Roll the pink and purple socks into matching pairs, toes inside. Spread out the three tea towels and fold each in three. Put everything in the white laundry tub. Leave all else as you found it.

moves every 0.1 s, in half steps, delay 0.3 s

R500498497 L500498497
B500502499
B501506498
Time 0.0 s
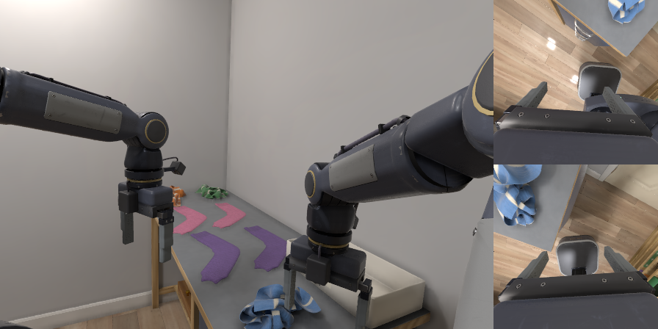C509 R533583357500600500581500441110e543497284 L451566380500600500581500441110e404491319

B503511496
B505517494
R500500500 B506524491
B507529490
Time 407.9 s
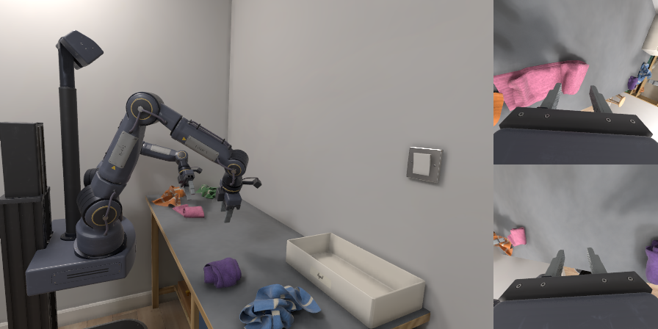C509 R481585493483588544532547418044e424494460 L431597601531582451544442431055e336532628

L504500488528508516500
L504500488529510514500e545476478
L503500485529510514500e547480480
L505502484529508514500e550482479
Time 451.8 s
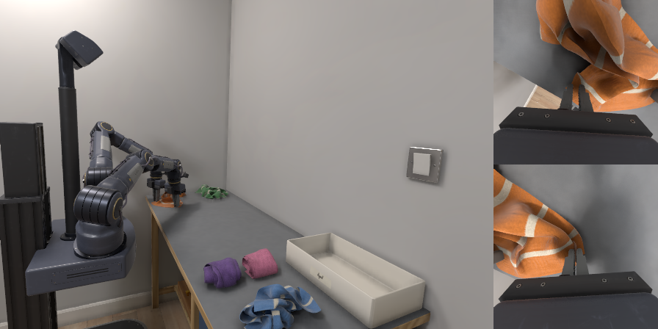C509 R405619627506599513588501453003e387547544 L371620648500600500583500445008e312521615

L497504498
hold
hold
L497502498
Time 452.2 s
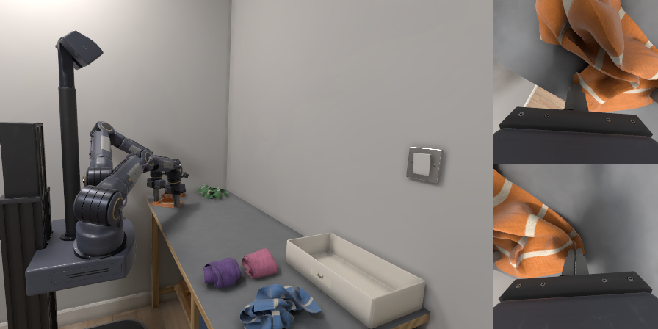C509 R406619627506599513588501453003e387547544 L371620648500600500583500445000e312521615

R498506496
hold
R499504494
L498504496
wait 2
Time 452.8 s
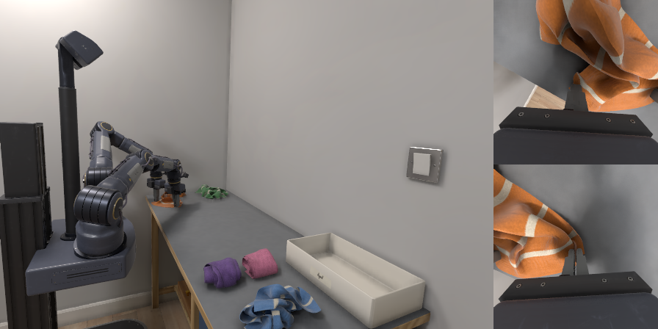C509 R406619627506599513588501453003e387547544 L371620648500600500583500445000e312521615

hold
R498506496 L497502498
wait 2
R498504496 L498504496
hold
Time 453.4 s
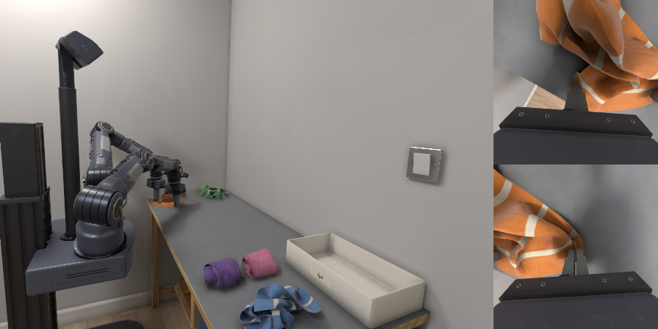C509 R406619627506599513588501453003e387547544 L371620648500600500583500445000e312521615

hold
hold
R498506496
hold
L497502498
hold
R498504496 L498504496
hold
hold
hold
R498506496
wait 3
R498504496
hold
hold
L497502498
R498506496
hold
L498504496
R499504494
hold
R498506496
hold
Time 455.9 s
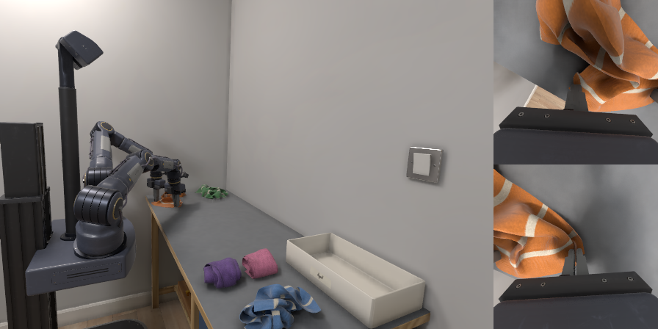C509 R406619627506599513588501453003e387547544 L371620648500600500583500445000e312521615

L497502498
R498504496
L498504496
hold
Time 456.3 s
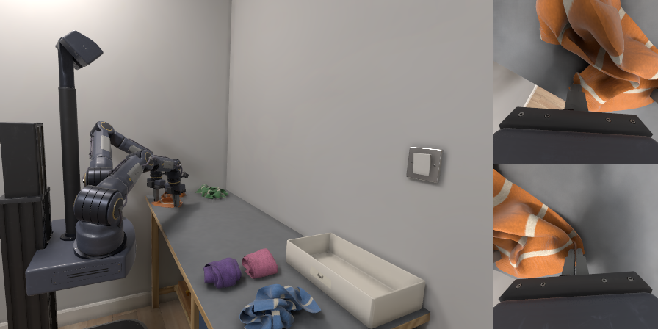C509 R405619627506599513588501453003e387547544 L371620648500600500583500445000e312521615

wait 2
R500492493498502499500 L498490496
R500480490 L501476496
R500468490 L501466496
R500468493 L501466496
R500480493 L500478497
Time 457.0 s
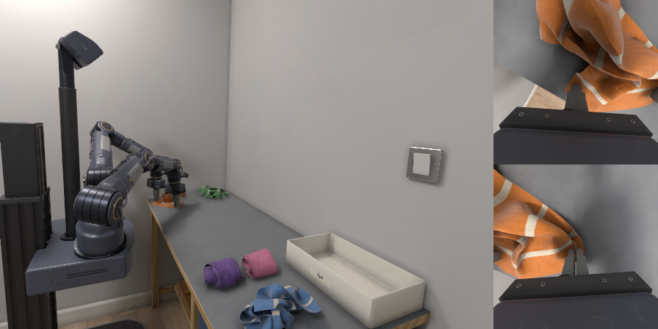C509 R406618626507599512588500452003e386546543 L371618648500600500583500445000e312519614

hold
hold
hold
hold
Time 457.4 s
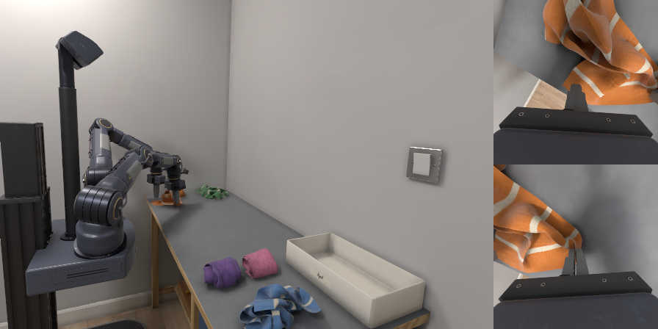C509 R406613625507599512588500452003e386543542 L371613648500600500583500445000e313517612

L503498492500496500540
L507498487500492500540
L507500487500490500540
L504504491501488498540
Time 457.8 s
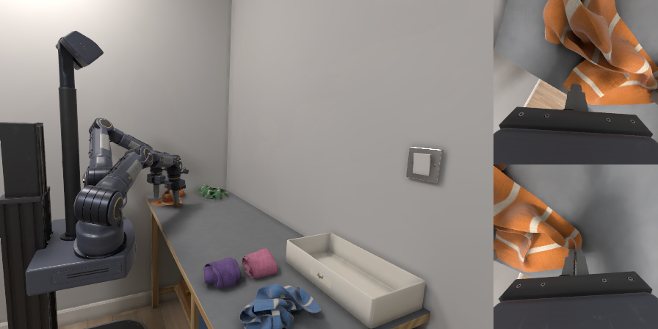C509 R406613625507599512588500452003e386543542 L371613648500600500584500446000e313516612

L502512494501492498534
L501516496
L500518497e497518515
L498516499e495518514
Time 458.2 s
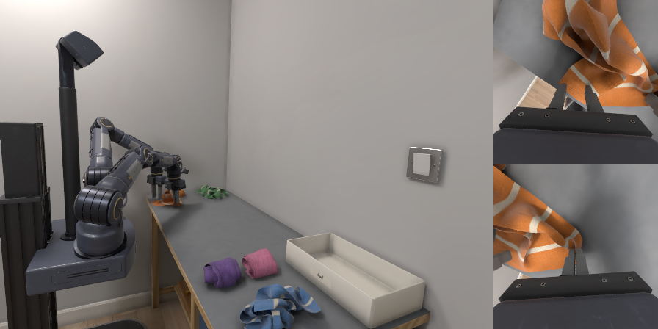C509 R406613625507599512588500452003e386543542 L372614646500600500588500452050e314516612

L498514499
L500508497500500500500
hold
L501500498
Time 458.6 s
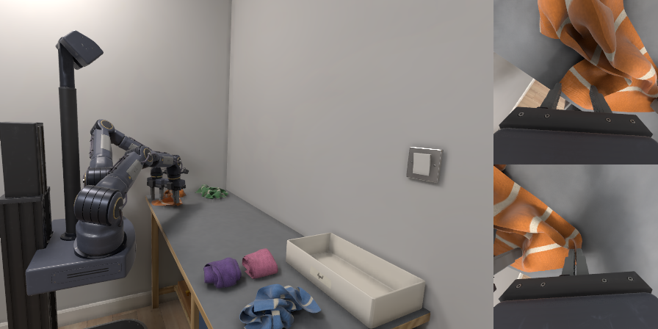C509 R406613625507599512588500452003e386543542 L372618646500600500588500452055e313519614

hold
hold
hold
L498500499
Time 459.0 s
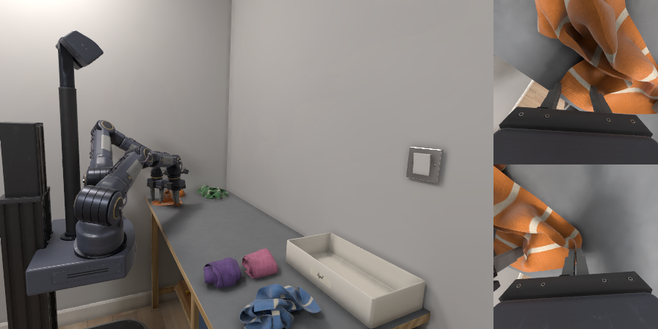C509 R406613625507599512588500452003e386543542 L373619646500600500588500452055e313519614

L498502499
L500504497
L500504497
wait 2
L500504497500500500490
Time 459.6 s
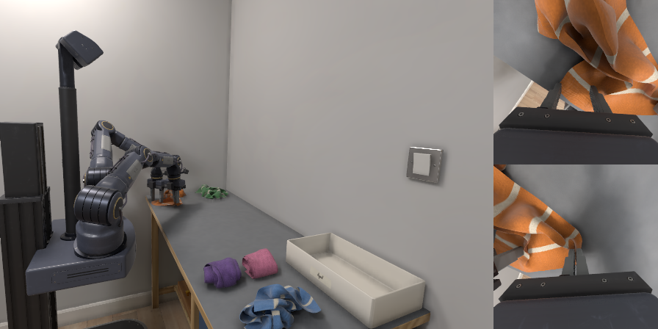C509 R406613625507599512588500452003e386543542 L372620646500600500588500452055e314519615

L500504497500500500490
L500502497498500499490
hold
L500504497500500500490
L501504496500500500490
L500504497498500499490
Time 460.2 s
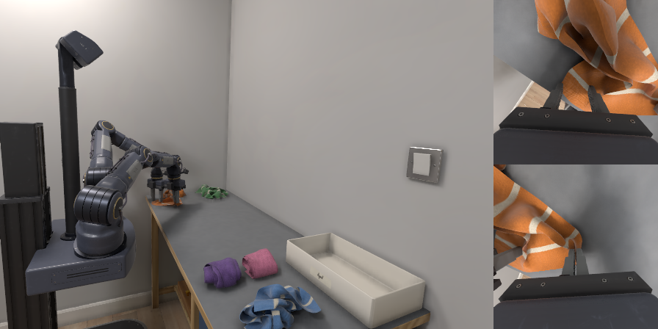C509 R406613625507599512588500452003e386543542 L372620646500600500588500452045e314520615

L500502497498500499490
L498504496500500500490
L498504496501500498490
L498504496500500500490
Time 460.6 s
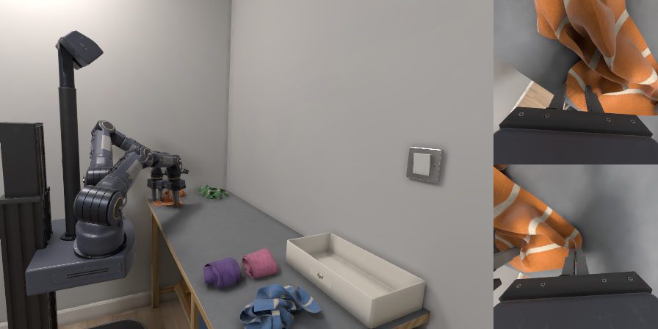C509 R406613625507599512588500452003e386543542 L373620646500600500588500452036e314520615

L500502497498500499490
L501504496498500499490
L501504496500500500490
hold
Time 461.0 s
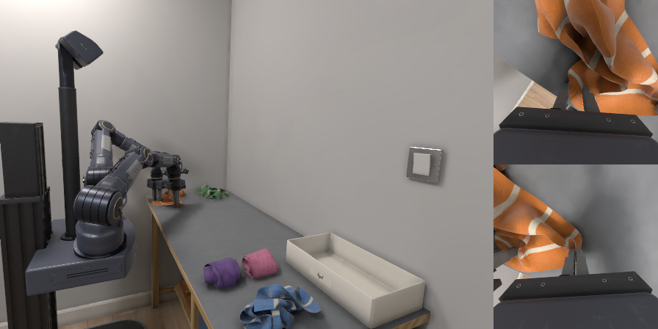C509 R406613625507599512588500452003e386543542 L372620646500600500588500452026e314519615

L500504497498500499492
L500502497498500499492
L500504497500500500492
hold
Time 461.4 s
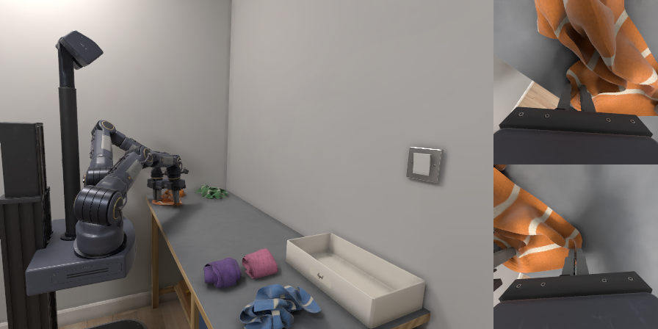C509 R406613625507599512588500452003e386543542 L372620646500600500588500452016e314519615

hold
L498504496500500497495
hold
hold
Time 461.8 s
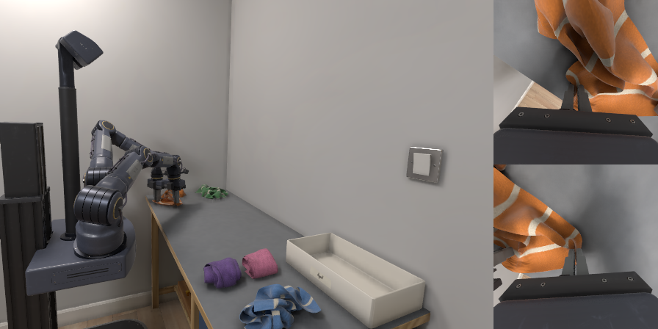C509 R406613625507599512588500452003e386543542 L372620646499600500588501452007e314519615

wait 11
R502492494500502500500 L501492496
R505484489500504503500 L503478492
R512474484500506503500 L510458490498502499500
R516466477499508504500 L515444486498504496500
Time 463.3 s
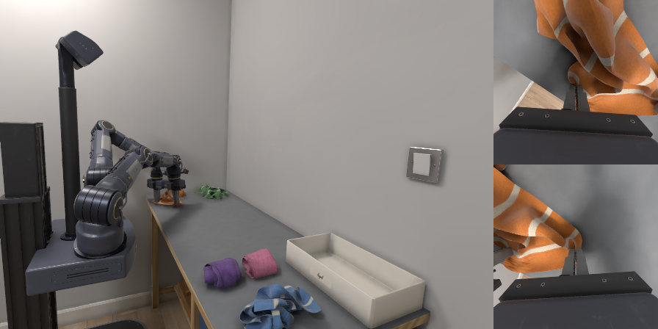C509 R406613625507599512588500452003e386542542 L373620646501600500588499452002e314519614

R520458472500508507500 L517436483496504495500e498478476
R523456468500508507500 L521436481496504495500e499480477
R527456466502510504500 L525438479499504494500e502476477
R529456464503512500500 L526442477500504493500
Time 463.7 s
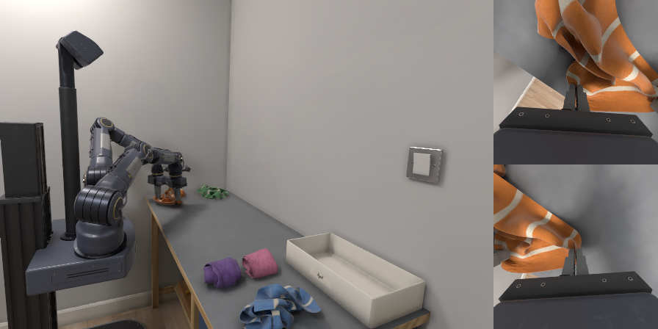C509 R409607622504599512585503448003e388535539 L375610644502600499587497450002e314513609

R530454462505512496500 L530446475501504491500
R532452459505512496500 L534448473501504491500
R534452456505512496500 L537450470501504491500
R534454453505512496500 L538450468501504491500
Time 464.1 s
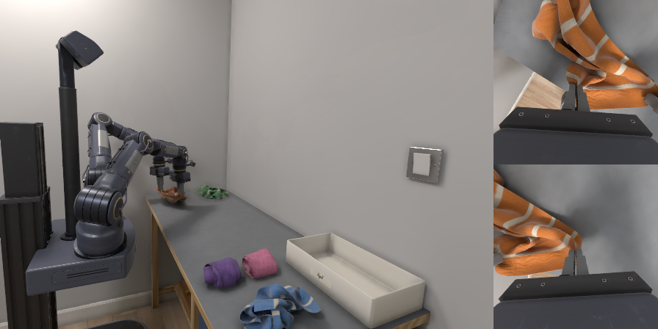C509 R415598615503599513581505441003e388523533 L381597640507600498585493448002e315507603

R535450451505512496500 L540450465503504492500e508482476
R535452451504512498500 L542454466503504492500
R536452450504512498500 L545454466503504490500
R536454450505512496500e495464462 L545456466503504490500
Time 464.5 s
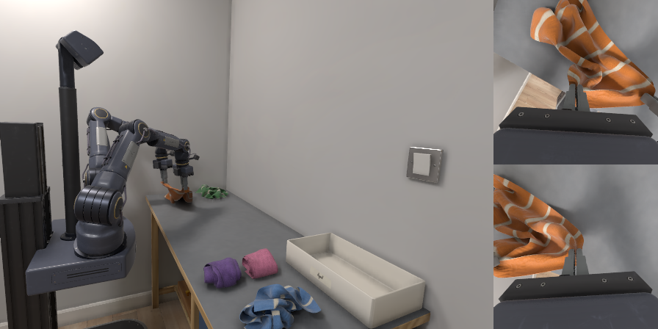C509 R422588605507598517575506435003e388512524 L389586633513599499583489445002e317502597

R536454450505512496500e493468463 L544458463501504491500
R537452448505512496500 L547456462501504491500
R539454449504512498500 L549456464503504492500
R538454451504512498500 L549458464504506491500
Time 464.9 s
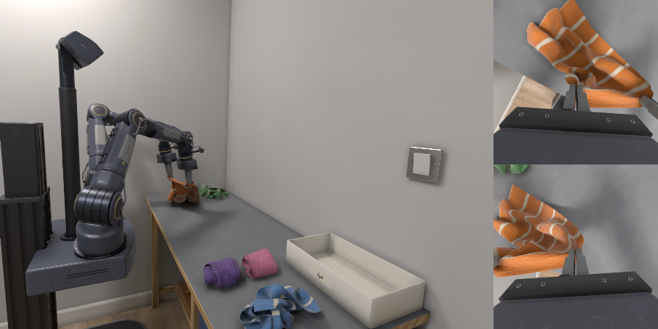C509 R431578595510597520569507428003e387504514 L399577626520598501580484443002e319499593

R540454452502512497500 L550460465503506490500
R540454452504512495500 L550458465501504491500
R539458457505512496500 L551460468501504491500
R540458458505512496500 L549460469503504490500
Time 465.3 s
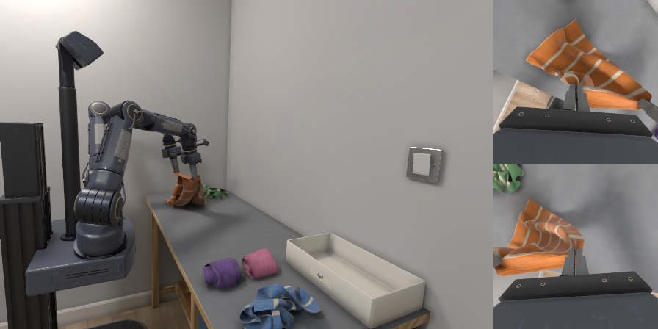C509 R440566583515596522562509422003e389498506 L411567617527596502577480439002e323497590

R541458460508512496500 L550460472504504488500
R541460463510512493500 L550460475507504487500
R545460466511512491500 L553460474507504487500
R545460468511510491500 L555458475508502486500e523512526
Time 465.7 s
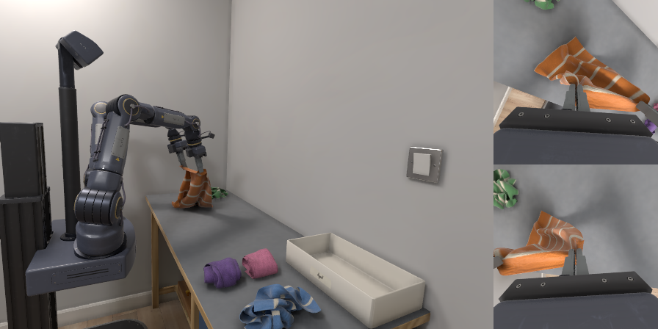C509 R448558575519595524556510418003e390494498 L421559612533595502574476437002e326497593

R548460471514510491500 L558460478508502486500e526512526
R551462470514512491500 L558460478508504486500e531510522
R553462471513512489500 L560460479508504486500e535510520
R555462475513510489500 L561462480509502484500e539510521
